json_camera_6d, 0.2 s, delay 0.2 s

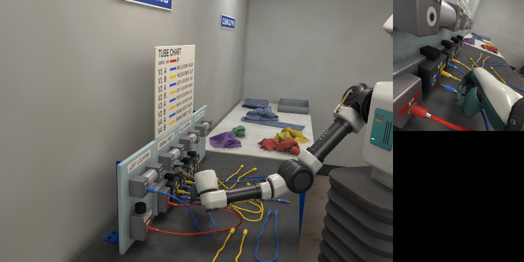R -20 269 1349, -34 79 51, 27 -44 86, 0, tips 16 38 107, 19 52 108, 6 45 63, -10 43 56, -22 42 51. Base. Camera 1510, 3 -96 -26
{"arm": {"position": [-0.020, 0.269, 1.349], "rotation": [-0.902, -0.428, 0.059, 0.265, -0.442, 0.857], "gripper": 0.000, "thumb": [0.016, 0.038, 0.107], "index": [0.019, 0.052, 0.108], "middle": [0.006, 0.045, 0.063], "ring": [-0.010, 0.043, 0.056], "little": [-0.022, 0.042, 0.051]}, "base": [0.000, 0.000, 0.000]}

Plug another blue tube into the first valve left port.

{"arm": {"position": [-0.032, 0.268, 1.351], "rotation": [-0.902, -0.428, 0.058, 0.265, -0.442, 0.857], "gripper": 0.000, "thumb": [0.021, 0.063, 0.088], "index": [0.025, 0.029, 0.088], "middle": [0.006, 0.044, 0.063], "ring": [-0.011, 0.042, 0.056], "little": [-0.021, 0.042, 0.051]}, "base": [0.000, 0.000, 0.000]}
